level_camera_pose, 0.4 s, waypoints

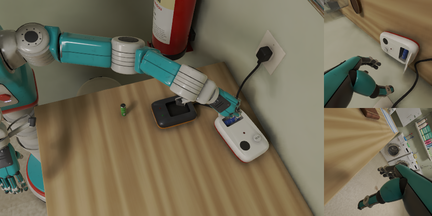R -274 606 173, 0 100 0, 33 0 -94, 63, tips 10 -8 81, 14 69 82, 3 70 83, -8 70 80, -19 69 68. L 203 540 338, 54 57 62, -61 -25 75, 44, tips 10 -3 82, 16 -58 83, 4 -58 83, -7 -27 44, -14 -26 40. Camera 678, 6 86 50, 100 -7 0
R432651293500600500533500406063t500500500i500500500m500500500r500500500l500500500 L551635335554557562439475575044t500500500i500500500m500500500r500500500l500500500

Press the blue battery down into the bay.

done
